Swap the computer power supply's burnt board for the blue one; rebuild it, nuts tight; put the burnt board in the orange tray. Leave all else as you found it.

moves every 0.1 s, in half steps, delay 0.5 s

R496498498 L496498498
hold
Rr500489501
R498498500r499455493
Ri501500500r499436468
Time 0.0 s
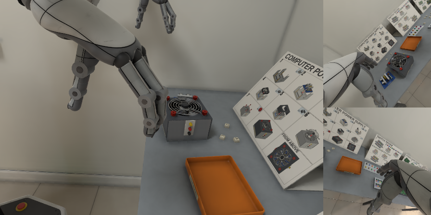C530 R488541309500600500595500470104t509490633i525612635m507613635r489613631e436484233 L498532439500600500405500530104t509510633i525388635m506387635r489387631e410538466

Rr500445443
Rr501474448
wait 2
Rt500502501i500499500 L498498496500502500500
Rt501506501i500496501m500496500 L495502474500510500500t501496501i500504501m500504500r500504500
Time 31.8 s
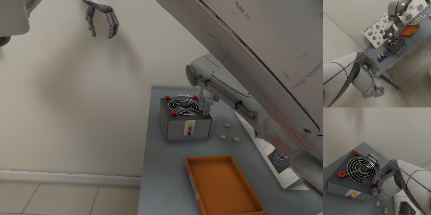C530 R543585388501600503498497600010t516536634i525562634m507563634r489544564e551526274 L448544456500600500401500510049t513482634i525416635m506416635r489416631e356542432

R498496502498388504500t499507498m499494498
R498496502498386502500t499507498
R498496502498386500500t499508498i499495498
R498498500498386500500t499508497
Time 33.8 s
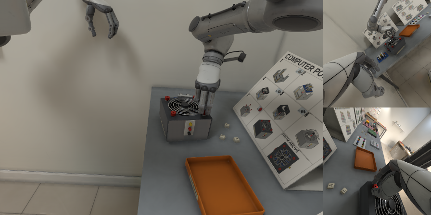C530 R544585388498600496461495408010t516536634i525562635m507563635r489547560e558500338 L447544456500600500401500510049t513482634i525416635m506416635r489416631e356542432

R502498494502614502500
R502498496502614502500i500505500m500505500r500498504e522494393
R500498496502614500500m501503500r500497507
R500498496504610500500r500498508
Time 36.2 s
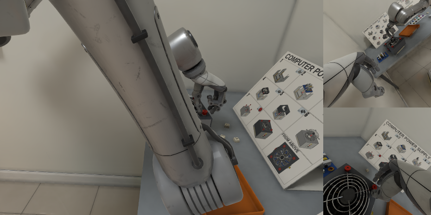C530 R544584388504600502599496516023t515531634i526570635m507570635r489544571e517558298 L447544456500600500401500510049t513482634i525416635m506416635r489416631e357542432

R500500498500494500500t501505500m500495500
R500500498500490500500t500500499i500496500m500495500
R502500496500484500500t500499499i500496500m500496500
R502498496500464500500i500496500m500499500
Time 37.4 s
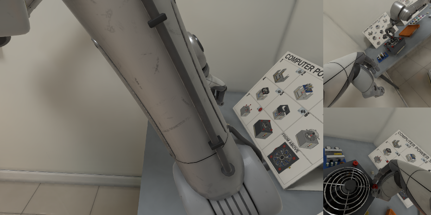C530 R544585388505600502584495554013t516534634i526564636m507562635r489544571e527552286 L447544456500600500401500510049t513482634i525416635m506416635r489416631e356542432

R502496498502412504500t500511497i500498499r500501497
R504498498500418502500t500511497r500501497
R504496498500418502500t500510497i500497499r500501497
R502496500500418502500t500510498
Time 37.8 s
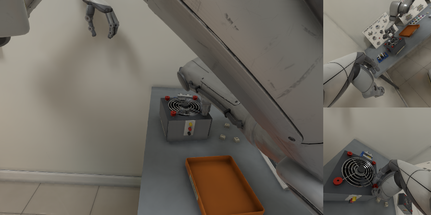C530 R544585388502600503516496599010t516536634i525562634m507562635r489544567e549529274 L448544456500600500401500510049t513482634i525416635m506416635r489416631e356542432

R500496500498412502500t499508498i499493498r500501498
R498496500498398502500t499507498
R496496500498388502500t499507498r500502499
R496496500498384502500t499508498
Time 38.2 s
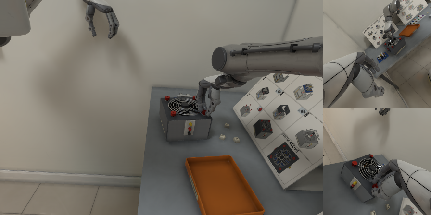C530 R544585388499600504451496587010t516536634i525563635m506561635r489545563e566501285 L448544456500600500401500510049t513482634i525416635m506416635r489416631e356542432

R496496500496384500500t499508497m501495498e475504627
R498496498496384498500t499509497
R498496498498384498500t499509497i499495498
R498496498498382498500t499509497m500496498
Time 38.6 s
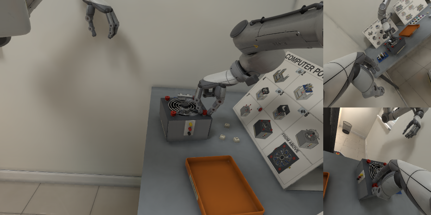C530 R544585388497600503409496540009t516538634i526564635m506561635r489546561e567499301 L448544456500600500401500510049t513482634i525416635m506416635r489416631e356542432

R498496498496394498500t499510497e471494575
R500496498496414498500t499510497
R500496498498442498500t499510497
R500496498500472498500t499509497
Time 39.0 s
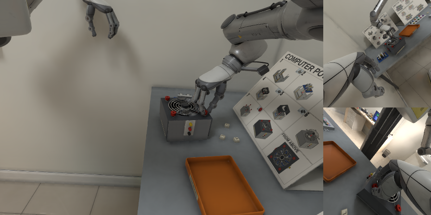C530 R544585388495600499408496460009t516537634i526563635m507561635r489547560e563501323 L448544456500600500401500510049t513482634i525416635m506416635r489416631e356542432

Rt499508498m500497499
Rt498506499i499496499
Rt498506499
R500496498500506500500t499503499i499498499m500498499
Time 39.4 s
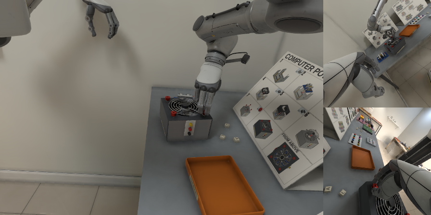C530 R544585388497600496459495409010t516537634i526563635m507561635r489547560e558500337 L447544456500600500401500510049t513482634i525416635m506416635r489416631e356542432

R500492498500520500500t500501500i500499500m500499500
R500492496500548500500t500500499i500500499m500500499
R500494496500582500500t500499500i500501500m500501500e513502469
R500498496500604500500m500501499
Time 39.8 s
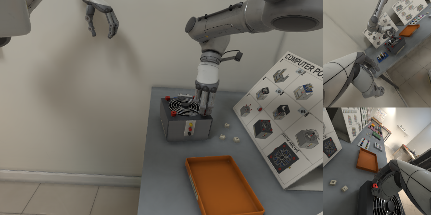C530 R544585388498600496471495404010t516536634i526563635m507561635r489547560e558500338 L447544456500600500401500510049t513482634i525416635m506416635r489416631e356542432

R502498496500614500500t500499500i500502500m500502500
R502500494502616502500t499496500i500505500m500506500r500499503e528504409
R500498496502616502500i500504500m500506500r500498503
R500498496504616502500m500506500r500498506
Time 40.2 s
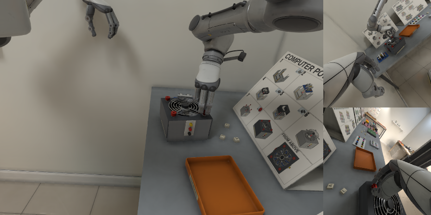C530 R544584388498600496456495411012t516536634i526564635m507562636r489547560e558500336 L447544456500600500401500510049t513482634i525416635m506416635r489416631e356542432

R500498496504616502500t500499500r500498506e519492385
R500498496504612500500i500501500r500499506
R498500496502600500500r500499504
R498498496504590500500r500499503
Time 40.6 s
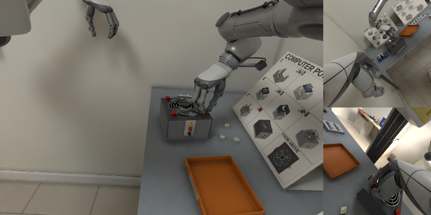C530 R544584388497600498405496468016t516534634i526566635m507564635r489547561e563500322 L448544456500600500401500510049t513482634i525416635m506416635r489416631e356542432

R496498498504584500500e489520425
R490498498504582502500r500500501e467572417
R490498498504584502500e443616416
R494500498504594498500e419646427
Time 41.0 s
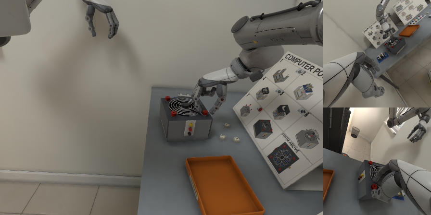C530 R544584388497600501412497547023t515531634i526569635m507570635r489544568e568498300 L448544456500600500401500510049t513482634i525416635m506416635r489416631e356542432

R496500498504608496500
R498500498504616496500
R500498500502618496500
R500498500500618496500
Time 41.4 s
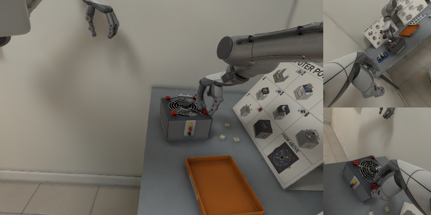C530 R544584388498600502456497590023t515531634i526570635m507570635r489543571e565502284 L448544456500600500401500510049t513482634i525416635m506416635r489416631e356542432

R498500500500618496500e388604588
R496500500498616496500
R494500500498610496500
R494500498498576498500e438536586
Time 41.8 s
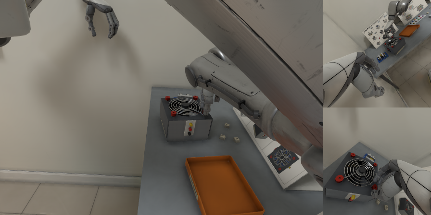C530 R544584388500600504537496593023t515531634i526570635m507570635r489543571e541539276 L448544456500600500401500510049t513482634i525416635m506416635r489416631e356542432

hold
hold
R500500496498500498500
hold
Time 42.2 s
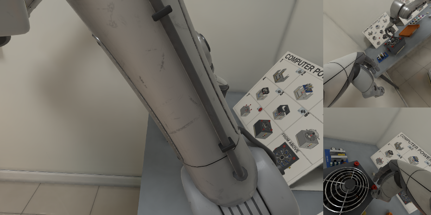C530 R545584388503600503589496545023t515531634i526570635m507570635r489543571e524554289 L448544456500600500401500510049t513482634i525416635m506416635r489416631e356542432

Rt500501500m500499500
R498500498500498500500t501505500i500497500m500495500
R500504496500496500500
R500504494500496500500t501505500i500497500m500495500
